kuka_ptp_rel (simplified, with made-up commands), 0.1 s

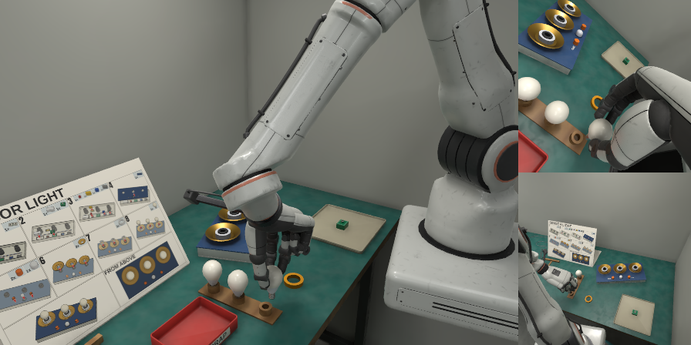R joints -43 22 121 -51 79 129, 406 173 114, 0 0 -100, -1 -100 0, 35, tips 22 37 176, 34 91 178, 9 94 177, -14 61 79, -32 60 72. Torso joints 576. Base. Camera 151 775 594, 39 -84 -37, -91 -41 -1

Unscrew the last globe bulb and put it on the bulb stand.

PTP_REL {A1 0.26, A2 1.15, A3 -0.61, A4 -0.02, A5 -0.68, A6 0.38}
GRIP(19.9)
